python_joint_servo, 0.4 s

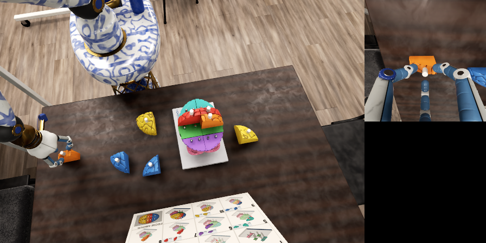R joints 43 42 7 112 -12 26 -81, 400 -260 833, 0 -1 -100, 59 81 -1, 37, tips 0 -27 147, 23 13 146, -23 13 146. Torso joints 573. Base. Camera 709 138 1566, -38 8 -92, 27 96 -3
arm.servo_j([0.756, 0.736, 0.131, 1.954, -0.213, 0.460, -1.413])
arm.gripper.move(0.037)
arm.move_thumb(0.000, -0.027, 0.147)
arm.move_index(0.023, 0.013, 0.146)
arm.move_middle(-0.023, 0.013, 0.146)
torso.move(0.573)
base.move(0.000, 0.000, 0.000)

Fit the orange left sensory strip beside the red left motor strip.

arm.servo_j([0.758, 0.740, 0.132, 1.957, -0.215, 0.454, -1.416])
arm.gripper.move(0.034)
arm.move_thumb(0.000, -0.024, 0.147)
arm.move_index(0.021, 0.012, 0.146)
arm.move_middle(-0.021, 0.012, 0.146)
